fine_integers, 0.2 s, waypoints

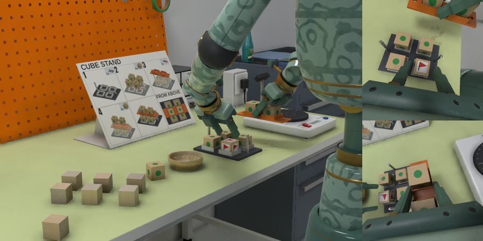R 441 -126 113, 64 9 -76, 13 -99 -1, 49. L 437 30 77, 8 -61 -79, -99 -14 1, 54. Base. Camera -677 1153 523, 74 -62 -25, -65 -76 -2
44131,-12618,11335,-28949,-1857,-10570,4896,43713,3043,7685,19793,-17133,6748,5389,0,0,0

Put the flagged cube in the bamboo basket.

44118,-12605,11339,-28940,-1850,-10584,4126,43708,1521,4353,19909,-17054,6792,5389,36,-30,-7
